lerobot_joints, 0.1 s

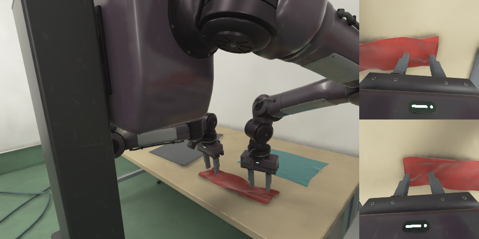R joints 67 25 -101 93 -65 -29 139, 428 -62 42, 14 2 -99, -26 97 -2, 43. L joints -8 6 -22 106 27 -88 -13, 416 143 41, 14 0 -99, 14 99 2, 45. Torso joints 829. Base. Camera -191 -405 455, 61 75 -24, 77 -64 -5
{"right_j1.pos": 66.9, "right_j2.pos": 25.2, "right_j3.pos": -100.6, "right_j4.pos": 93.0, "right_j5.pos": -65.4, "right_j6.pos": -28.6, "right_j7.pos": 139.0, "right_grip.pos": 39, "left_j1.pos": -8.2, "left_j2.pos": 5.9, "left_j3.pos": -22.1, "left_j4.pos": 105.8, "left_j5.pos": 27.1, "left_j6.pos": -88.0, "left_j7.pos": -12.5, "left_grip.pos": 41, "t1.pos": 829.1, "forward.pos": 0.0, "left.pos": 0.0, "turn_left.pos": 0.0}

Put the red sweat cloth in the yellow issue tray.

{"right_j1.pos": 65.9, "right_j2.pos": 25.3, "right_j3.pos": -99.4, "right_j4.pos": 93.2, "right_j5.pos": -65.9, "right_j6.pos": -30.1, "right_j7.pos": 144.0, "right_grip.pos": 39, "left_j1.pos": -8.0, "left_j2.pos": 6.2, "left_j3.pos": -22.9, "left_j4.pos": 105.6, "left_j5.pos": 29.6, "left_j6.pos": -87.9, "left_j7.pos": -9.0, "left_grip.pos": 39, "t1.pos": 829.1, "forward.pos": 0.0, "left.pos": -0.1, "turn_left.pos": 0.0}
